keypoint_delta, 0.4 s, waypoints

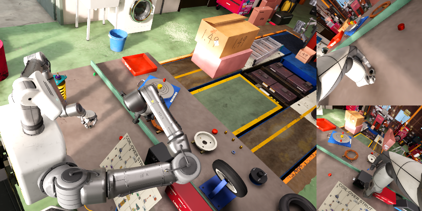R 112 896 831, -6 100 7, 79 0 62, 30, tips 14 19 122, 16 82 123, 7 47 80, -11 43 71. L -188 1345 1125, 0 100 0, -70 0 -71, 19, tips 14 -26 134, 17 -75 135, 6 -47 80, -11 -43 71. Base. Camera 2171, 15 68 72, 98 -21 0

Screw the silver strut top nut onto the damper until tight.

R500500499496501499503500504t500500500i499500500m500500499r500500500 L500508500503500503497500497t500500500i499500500m500500500r500500500 B500500500
